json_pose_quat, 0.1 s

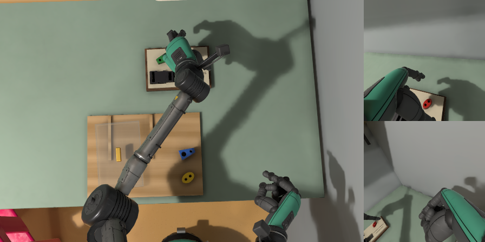R 391 286 201, 9 80 -59, 99 -12 0, 0, tips 21 44 80, 17 48 124, 6 44 74, -10 40 66, -22 39 60. L 438 659 70, 41 6 -91, 12 -99 -1, 96, tips 15 12 123, 23 -104 125, 6 -106 126, -10 -40 66, -21 -39 59. Base. Camera 177 302 1352, 10 16 -98, 85 -53 0
{"right": {"position": [0.391, 0.286, 0.201], "rotation": [0.301, -0.667, -0.593, -0.337], "gripper": 0.000, "thumb": [0.021, 0.044, 0.080], "index": [0.017, 0.048, 0.124], "middle": [0.006, 0.044, 0.074], "ring": [-0.010, 0.040, 0.066], "little": [-0.022, 0.039, 0.060]}, "left": {"position": [0.438, 0.659, 0.070], "rotation": [0.017, -0.976, -0.056, -0.210], "gripper": 0.096, "thumb": [0.015, 0.012, 0.123], "index": [0.023, -0.104, 0.125], "middle": [0.006, -0.106, 0.126], "ring": [-0.010, -0.040, 0.066], "little": [-0.021, -0.039, 0.059]}, "base": [0.000, 0.000, 0.000]}

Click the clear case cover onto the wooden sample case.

{"right": {"index": [0.017, 0.049, 0.124], "little": [-0.022, 0.039, 0.061]}, "left": {"position": [0.433, 0.656, 0.070], "rotation": [0.013, -0.977, -0.039, -0.208], "thumb": [0.015, 0.007, 0.124], "middle": [0.006, -0.104, 0.126]}}
